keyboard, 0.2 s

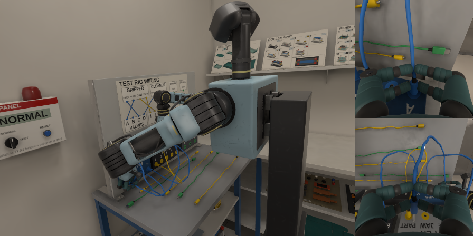R -83 332 931, 0 100 0, -60 0 -80, 0, tips 19 -8 108, 19 8 107, -19 12 108, -19 -12 107. L -266 535 858, 5 96 26, -58 24 -77, 0, tips 18 8 107, 19 -9 107, -19 -11 107, -19 12 107. Base. Camera 602, -2 23 97, 100 8 0

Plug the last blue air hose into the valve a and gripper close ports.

R> a1 f1 w1 L> d4 f1 s3 x1 thumb 0 14 9 index 0 -16 13 middle 0 -15 14 ring 0 15 14
